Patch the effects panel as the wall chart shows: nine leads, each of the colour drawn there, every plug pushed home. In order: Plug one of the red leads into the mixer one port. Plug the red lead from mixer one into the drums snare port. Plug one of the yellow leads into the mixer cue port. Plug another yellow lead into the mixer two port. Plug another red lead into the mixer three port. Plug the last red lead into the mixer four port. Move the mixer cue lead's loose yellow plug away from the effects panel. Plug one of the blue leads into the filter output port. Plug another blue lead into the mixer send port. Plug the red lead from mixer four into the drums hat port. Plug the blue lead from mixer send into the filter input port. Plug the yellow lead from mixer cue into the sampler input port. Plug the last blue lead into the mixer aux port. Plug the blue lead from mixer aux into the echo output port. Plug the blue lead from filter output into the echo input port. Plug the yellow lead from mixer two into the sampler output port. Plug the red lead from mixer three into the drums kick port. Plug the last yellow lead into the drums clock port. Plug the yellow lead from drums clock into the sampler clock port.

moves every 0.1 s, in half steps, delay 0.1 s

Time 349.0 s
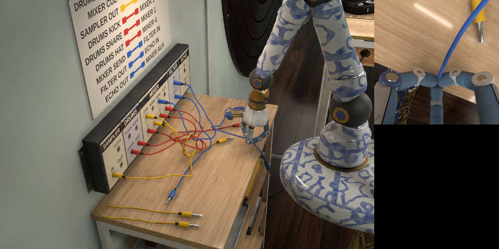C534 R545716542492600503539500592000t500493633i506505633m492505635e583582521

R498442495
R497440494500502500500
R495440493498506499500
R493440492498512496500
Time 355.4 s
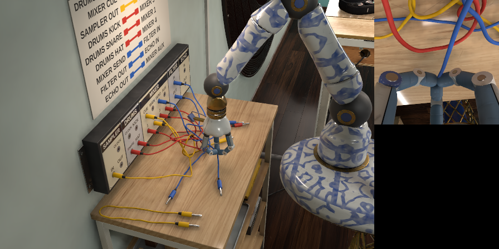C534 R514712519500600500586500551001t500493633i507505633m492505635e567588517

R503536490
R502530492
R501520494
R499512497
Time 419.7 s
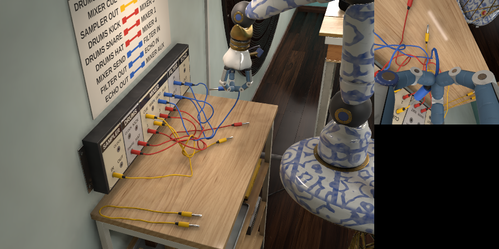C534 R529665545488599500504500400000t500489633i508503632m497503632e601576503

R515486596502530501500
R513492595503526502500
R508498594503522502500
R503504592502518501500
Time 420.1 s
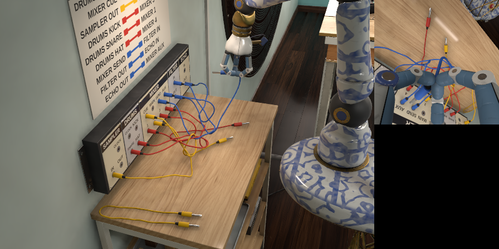C534 R532662565487599503483501401000t500489633i508503632m497503632e597576508

R499512591502514501500
R492520587502510501500
R485526583502506501500
R475534580
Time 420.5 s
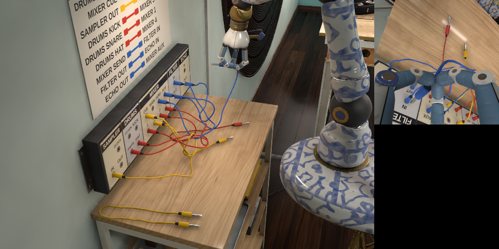C534 R531665584487599504474501403000t500489633i508503632m497503632e589580519

R468542576
R462546571
R459548564e451546553
R457550559e453546547
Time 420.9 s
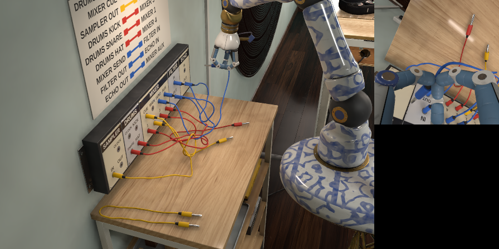C534 R524674599487599504474501404000t500489633i508503632m497503632e580587532

R458548550
R460544542
R465538533
R474526522
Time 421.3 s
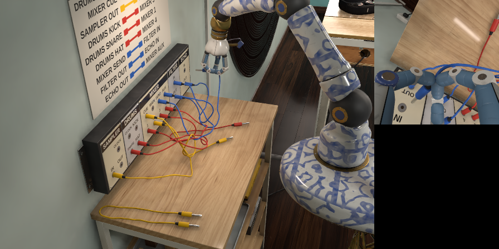C534 R516683609487599504474501404000t500489633i508503632m497503632e570598542

R483516513
R490508506
hold
R500500500501500503500
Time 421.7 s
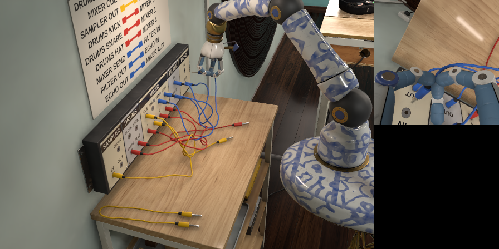C534 R512687612487599505474501404000t500489633i508503632m497503632e567602546

hold
hold
hold
R496498500502502501500
R491498500501502503500
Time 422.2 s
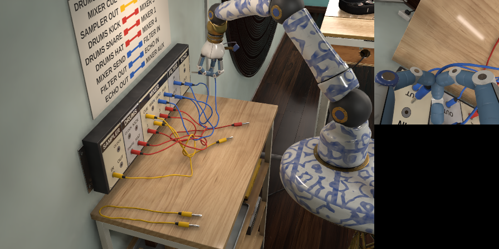C534 R513687612486599505474501404000t500489633i508503632m497503632e568602546

R484498500502502505500
R480498503502504508500
R478498502
R477498503502502505500
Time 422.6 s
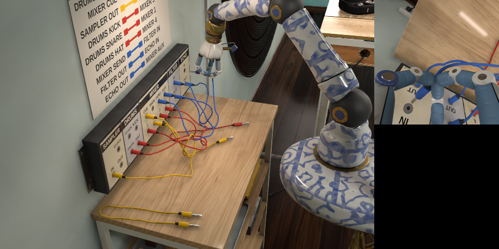C534 R510686612482598506472501404000t500489633i508503632m497503632e567602546

R478500506
R482500508
R482498508502500504500
R482500508503498506500
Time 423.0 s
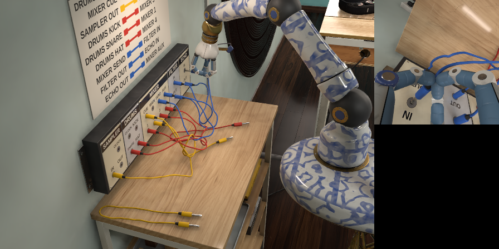C534 R505686613480598507471501404000t500489633i508503632m497503632e566604547

R482500508505498507500
R479500509505498507500
R473498510503498506500
R473500510
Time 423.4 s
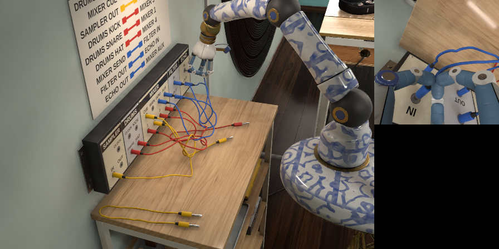C534 R501686615476597509472502404000t500489633i508503632m497503632e565605547

R473500510
R469502510t500508495i490495494
R473500510
R477500508
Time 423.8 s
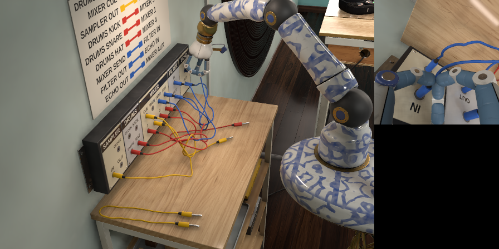C534 R498686616475596509472502404000t500489633i508504632m498504632e563608549

hold
hold
Rm507492493
Rm507493493
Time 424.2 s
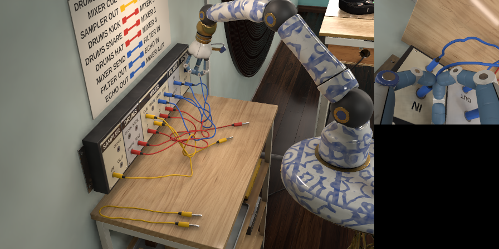C534 R498686616475596510472502404001t500490633i509504632m499505632e563609549

R486502504t500506496i492496495m504494495
R494502499t500500498i498500498m496499498
R497502498t500494499i505504500m488503500
R498500499t500493500i506505501m487504501
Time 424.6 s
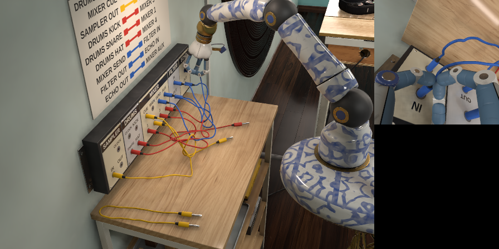C534 R498686616474596510472502404002t500489633i509504631m498505632e563608549

R504496498t500494501i506505502m488504502
R509488496t500497500m493502501
R515478495t500499500i501501501
R519472490500502500500t500501500m499500500
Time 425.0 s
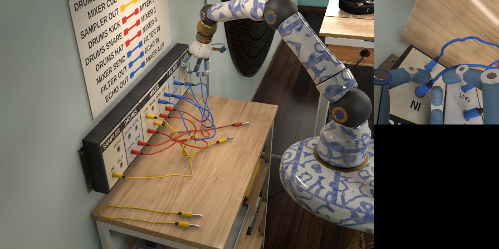C534 R498685616474596510472502404020t500482633i515509633m484509633e564606548

R537468475498512499500i500499500m501500500
R558468455499528497500
R567478435497550494500
R565492422493572492500
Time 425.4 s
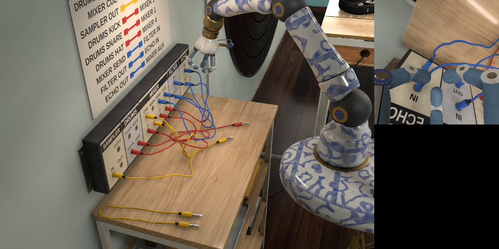C534 R506679611475596512463502407020t500483633i516509633m484509633e569597542

R556506414490588490500
R549514410489596491500
R542520406489602491500
R536524405488602493500
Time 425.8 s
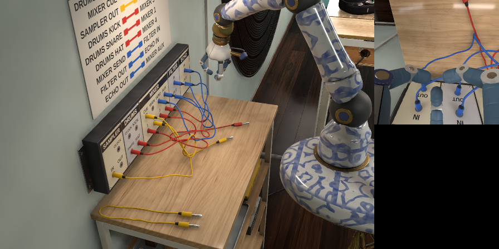C534 R518680594489598517418501443020t500483633i516509633m484509632e573587525

R528530406486602497500e489492450
R524532405485602498500
R519536405486602501500
R517538406486602504500
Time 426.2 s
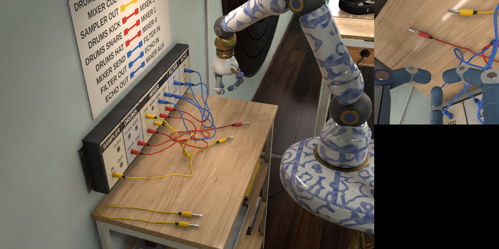C534 R525686575501599511401500512020t500483633i516509633m484509632e572585514

R512536417490594506500
R507534431492584507500
R504528452493564505500
R502522471495542504500
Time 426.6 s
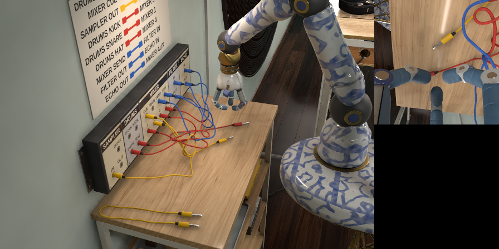C534 R528693557502600502430499571020t500483633i516509633m484509632e573583508

R501512487496522502500
hold
R500500500500500500500
hold
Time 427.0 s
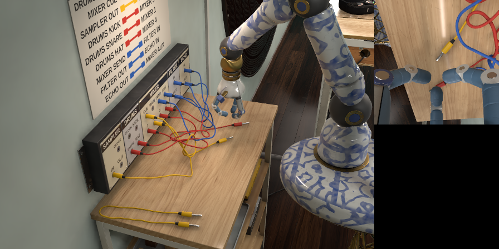C534 R528696553500600500446500584020t500483633i516509633m484509632e573583507

hold
R499510502
R498524503
R492544507
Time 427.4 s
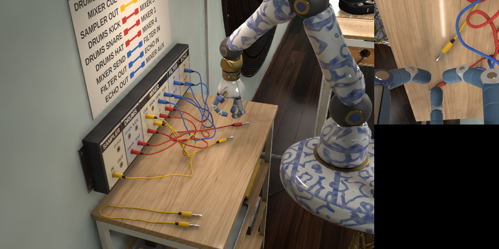C534 R528697553500600500445500584020t500483633i516509633m484509632e572584508

R483564509
R475574504
R464574498
R458564490
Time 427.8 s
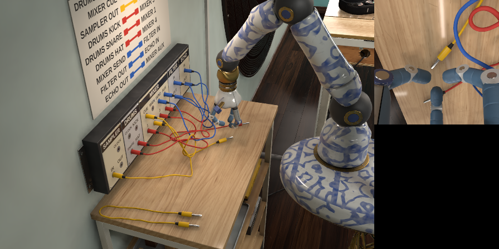C534 R525709555501600500445501584020t500483633i516509633m484509632e562589511

R453556485
R459544483501498503500
R467534486i499500500
R476524489
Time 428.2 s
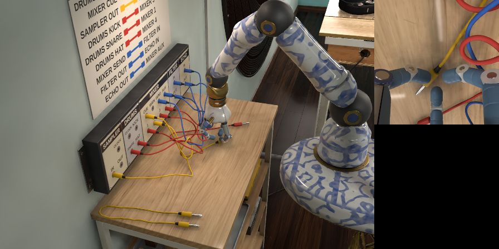C534 R516721552500600500445500583020t500483633i516509633m484509632e552598512

R485516494
R493508496500500500500
hold
Ri501500500
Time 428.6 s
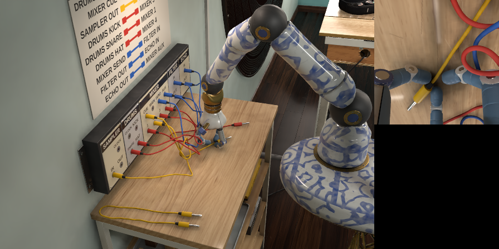C534 R512725550500600500445500583019t500483633i514509632m484509632e549600512

hold
Rt500499500
Rt500503500i498498500m503498500
R500502500t500505500i496497500m504498500
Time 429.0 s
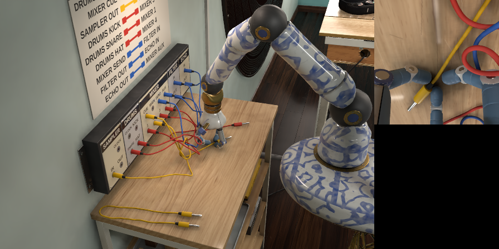C534 R512725550500600500445500583019t500483632i514509632m484509632e549600512

Rm504498500
Rt500504500i496497500m504498500
Rt500498500i496497500m504497500
Ri496497500m504497500
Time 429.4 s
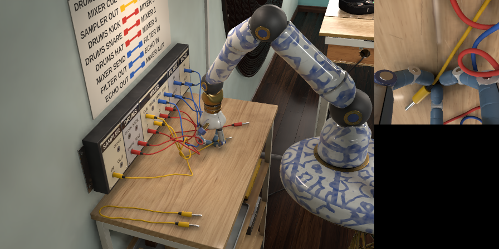C534 R512725550500600500445500583010t500487632i511507632m489507632e549600512

Rt500498500i496497500m499500500
Ri496498500m498501500
R500498500i496498500
R500494500i496498500
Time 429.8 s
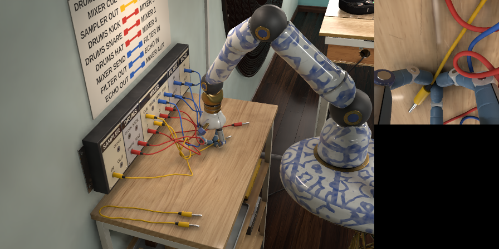C534 R512725550500600500445500583007t500485632i507504632m490506632e549600512

R500486500i496497500e504494489
R502472501i495497499
R500462500t500503499i497498497m503498498
R500464500t500506497i494497494m507496496
